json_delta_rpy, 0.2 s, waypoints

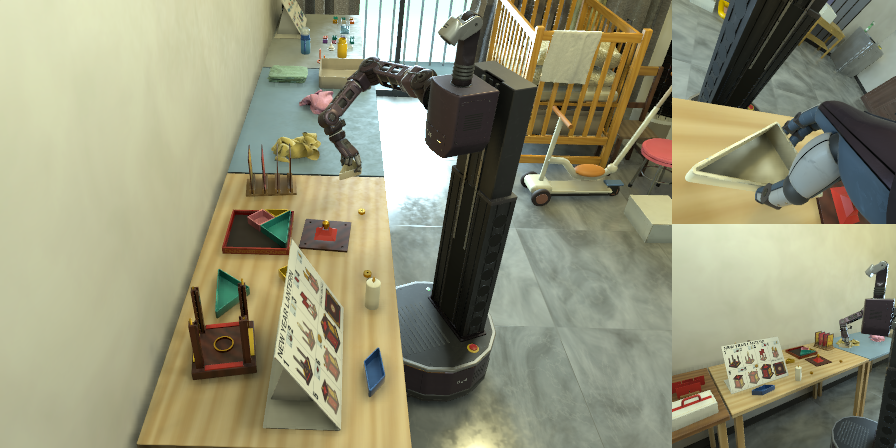R 284 -301 137, -3 -3 -100, -50 86 -1, 55, tips 12 6 105, 19 77 107, 5 69 105, -9 34 47, -18 35 43. Base. Camera 1029 1401 1226, -30 -75 -59, -93 36 2

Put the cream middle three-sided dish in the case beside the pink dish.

{"arm": {"position": {"x": 25.3, "y": -0.1, "z": 15.6}, "rotation": {"roll": -1.2, "pitch": 0.9, "yaw": -15.0}, "grip": 0.49, "thumb": {"thumb_x": -1.0, "thumb_y": 14.9, "thumb_z": -1.0}, "index": {"index_x": 0.0, "index_y": -1.3, "index_z": 0.2}, "middle": {"middle_x": 0.0, "middle_y": -13.2, "middle_z": -2.9}, "ring": {"ring_x": 0.0, "ring_y": 1.0, "ring_z": -1.0}, "little": {"little_x": 0.3, "little_y": 0.1, "little_z": -0.2}}, "base": {"forward": 0.1, "left": 0.1, "turn_left": 0.0}}
